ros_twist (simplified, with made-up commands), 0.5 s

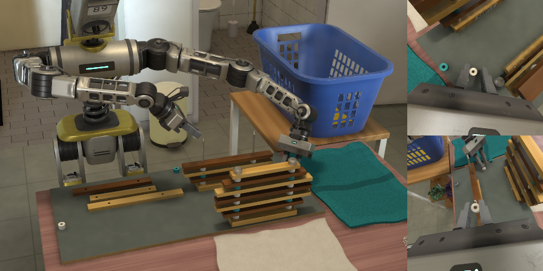R 444 243 224, 0 72 -69, 100 -1 -1, 19. L 512 530 57, 34 -41 -85, -77 -64 0, 25. Base. Camera 1993 -218 1112, -83 26 -49, 30 95 1

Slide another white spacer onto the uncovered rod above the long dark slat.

right_twist: {linear: {x: 0.000, y: 0.020, z: -0.002}, angular: {x: 0.00, y: 0.00, z: 0.00}}
right_gripper: {position: 0.013}
left_twist: {linear: {x: 0.000, y: 0.001, z: -0.001}, angular: {x: 0.00, y: 0.00, z: 0.00}}
left_gripper: {position: 0.025}
cmd_vel: {linear: {x: 0.000, y: 0.000}, angular: {z: 0.000}}
